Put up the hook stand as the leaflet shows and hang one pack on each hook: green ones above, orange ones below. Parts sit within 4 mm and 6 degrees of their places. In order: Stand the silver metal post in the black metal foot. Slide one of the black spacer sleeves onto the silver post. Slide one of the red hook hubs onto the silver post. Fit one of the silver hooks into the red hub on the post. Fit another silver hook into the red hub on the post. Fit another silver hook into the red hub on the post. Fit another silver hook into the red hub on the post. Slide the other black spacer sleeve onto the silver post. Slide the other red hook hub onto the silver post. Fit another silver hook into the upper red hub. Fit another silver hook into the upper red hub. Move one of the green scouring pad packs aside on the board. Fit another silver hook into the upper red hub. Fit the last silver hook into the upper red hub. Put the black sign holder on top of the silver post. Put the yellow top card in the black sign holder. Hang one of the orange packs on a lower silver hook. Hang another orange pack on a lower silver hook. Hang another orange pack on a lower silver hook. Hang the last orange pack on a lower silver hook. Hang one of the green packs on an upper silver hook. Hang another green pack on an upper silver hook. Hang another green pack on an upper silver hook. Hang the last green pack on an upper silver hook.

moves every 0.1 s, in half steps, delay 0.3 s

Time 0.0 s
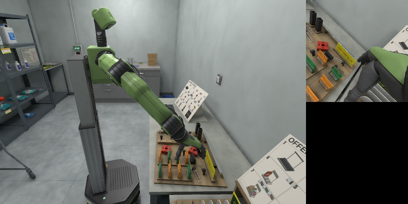C525 R545626390500600500597500524096t515488623i521606624m504606625r487607622e471535407

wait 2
Ri501500500r500489501
Ri502500500m501500500r500458494
Rm502500500r502436467
Rr503448447
Ri501500500r502476456
Rr501496478
Rr500499493
Rt500501500i500499500m500499500r500500495
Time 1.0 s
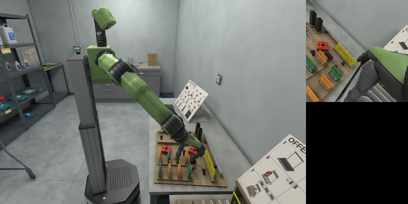C525 R545626390500600500597500524096t515488623i523606624m506606625r489543592e471535407

R503488500502498501500t500509501i500488501m500491500
R507470495506496502500t500511501i500485501m500488500
R509448492512494505500t500515501i500487500m500488500
R509430492516492506500t500513500i500489500m500488500
R508418494515490507500t500513500i500488500m500488500
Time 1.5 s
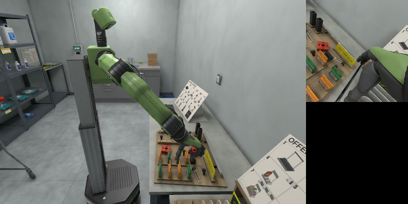C525 R546626390500600501597500525096t515490624i524602625m506604625r490540567e471534407

R504416498516488509500t500513500i500487500m500488500
R500412503515490510500t500513500i500488500m501488500
R493410505515490510500t500510500i500495500m501488500
R491422505514490509500t500502500i500496500m500495500
R489444504509494508500t500502500m500496500e509492508
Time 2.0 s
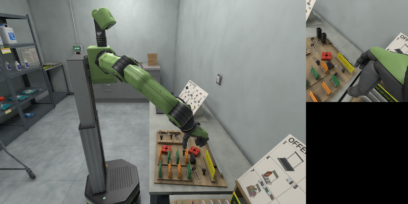C525 R548607388494599514594501533056t515511624i524580625m506584625r490540566e475531410

R493466502
R496486502502498501500t500508499i500496500m500495499r500500498
Rt500502500i500499500m500499500r500500499
Rt500507499i500496499m500496499r500500498
Rt500498500i500502500m500502500r500500501
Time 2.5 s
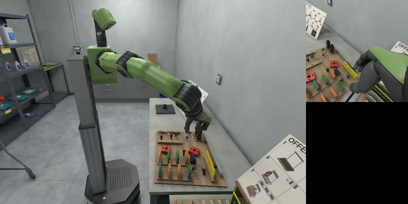C525 R546589389486596523592504539039t515519624i524573625m506573625r490540566e479527412

B500500503
B502500511
B504500523
R505500504 B505500534
B506500544
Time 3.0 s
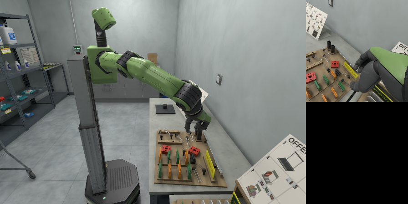C525 R547589391485596523591504541035t515522624i524572625m506572625r490540566e480527413

R503500505 B508500553
B510501561
B511501568
R502498504 B511501573
B512501576
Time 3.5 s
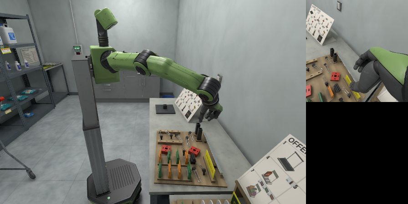C525 R568589415482596520584504554036t515522624i524572625m506573625r490540566e495527424

R499498504 B512501578
B512501579
B512501578
B512501575
B511501570
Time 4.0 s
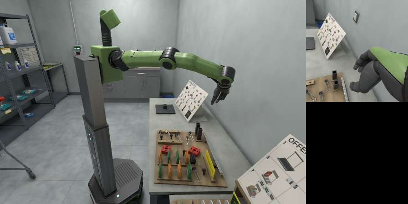C525 R597589467477596515565504575036t515522624i524572625m506573625r490540566e524527455

B510501564
B509501557
R497500497 B508500549
R498500496 B506500539
B505500529
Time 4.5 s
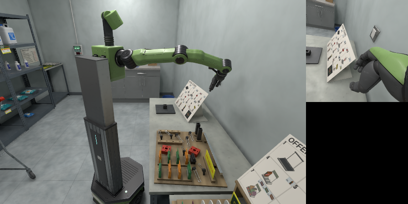C525 R610589522474596508543504590036t515522624i524572625m506573625r490540566e543527492

R500498494 B503500519
hold
hold
R498500496
hold
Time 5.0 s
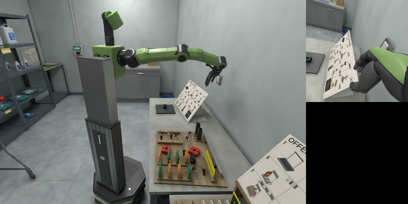C525 R611589547473596505532505594036t515522624i524572625m506573625r490540566e549527512

hold
hold
R499494502
R498482499e500482500
R498468499e500468500
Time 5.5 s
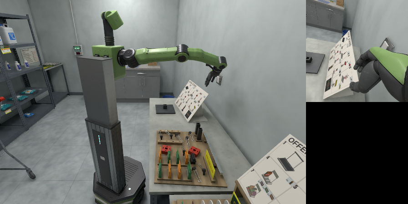C525 R611589546473596505533504594036t515522624i524572625m506573625r490540566e549527512

R497466500e500464500
R497476500e500476500
hold
hold
hold
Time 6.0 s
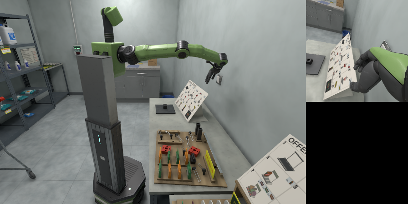C525 R611583546473596505533504594036t515522624i524572625m506573625r490540566e549521512

hold
hold
R509516484501510498500
R518536463501520496500
R523554441501526496500
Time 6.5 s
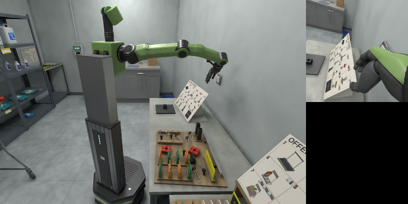C525 R611583546473596505533504594036t515522624i524572625m506573625r490540566e549520512

R526564428501532496500
R523570423501536496500
R517570423500534494500
R513568419497534495500
R511564415497534495500
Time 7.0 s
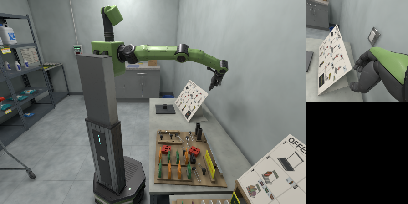C525 R616595532478597511553502585036t515522624i524572625m506573625r490540566e548526505

R509562414497534495500
R505560413495534496500
R500558413495532496500
R494558414494532495500
R490558416494530495500
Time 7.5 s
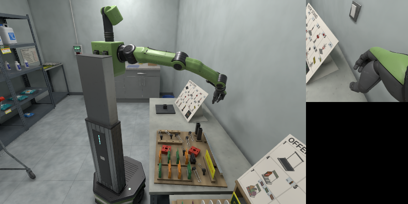C525 R619615507487598515579501561036t515522624i524572625m506573625r490540566e542538491

R483558415493530496500
R478558414493530496500
R475556414493530496500
R471552416493530496500
R467550415491530498500
